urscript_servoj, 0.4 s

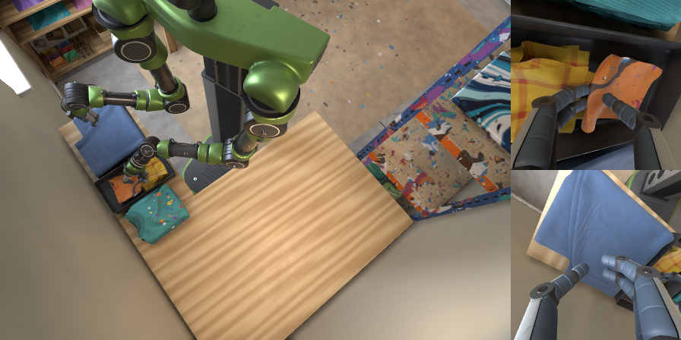R joints 45 -14 132 -16 -84 -155, 300 -467 172, -1 5 -100, -30 95 6, 18, tips 0 -18 145, 12 17 146, -12 17 146. L joints -64 6 83 -47 -51 -119, 394 -207 38, 26 -10 -96, 89 -35 28, 18, tips 0 18 146, 12 -17 146, -12 -17 147. Torso joints 705. Base. Camera 484 355 1399, -29 -9 -95, -52 85 7
servoj([0.7873, -0.2389, 2.2990, -0.2748, -1.4697, -2.7115]) # right
rq_move(218) # right
set_thumb([0.000, -0.018, 0.145]) # right
set_index([0.012, 0.017, 0.146]) # right
set_middle([-0.012, 0.017, 0.146]) # right
servoj([-1.1255, 0.1093, 1.4418, -0.8245, -0.8975, -2.0844]) # left
rq_move(219) # left
set_thumb([0.000, 0.018, 0.146]) # left
set_index([0.012, -0.017, 0.146]) # left
set_middle([-0.012, -0.017, 0.147]) # left
set_torso([0.705])
set_base([0.000, 0.000, 0.0000])

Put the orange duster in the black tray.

rq_move(219) # right
servoj([-1.1004, 0.1394, 1.4493, -0.6626, -0.9759, -2.2158]) # left
set_base([0.000, 0.000, -0.0001])
